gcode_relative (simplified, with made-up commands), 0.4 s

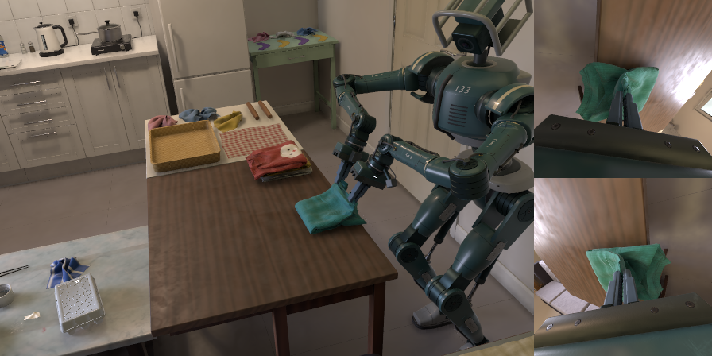R 465 -70 868, 50 15 -85, -86 1 -50, 4. L 469 58 869, 51 -16 -85, 86 -2 51, 4. Base. Camera 984 1237 1656, -18 -86 -48, -97 25 -9

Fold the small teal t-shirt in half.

T1 G91 G1 X-9.6 Y0.5 Z-25.8 A0.1 B-8.8 C-0.5 S6.0
T2 G91 G1 X-10.7 Y0.1 Z-27.0 A-0.1 B-8.8 C0.1 S6.5
